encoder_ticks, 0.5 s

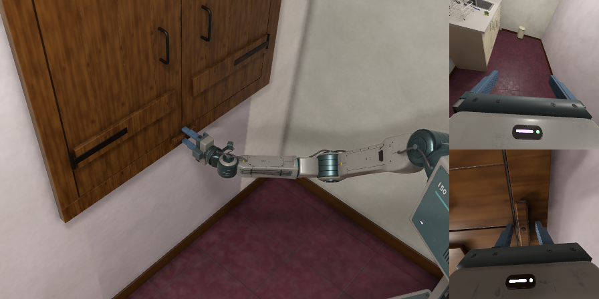R joints 21 36 65 -56 -44 -1, 665 -755 823, 53 -85 0, 0 0 -100, 48. L joints 51 106 109 -97 80 46, 414 609 1389, 84 32 -43, 44 -87 21, 110. Torso joints 642. Camera 953 559 2143, -22 -66 -72, -96 26 5
2285,2456,2792,1411,1547,2038,48,2627,3250,3284,946,2962,2566,110,642

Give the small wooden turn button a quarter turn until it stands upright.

2287,2456,2791,1410,1548,2036,11,2625,3251,3285,947,2960,2567,110,642
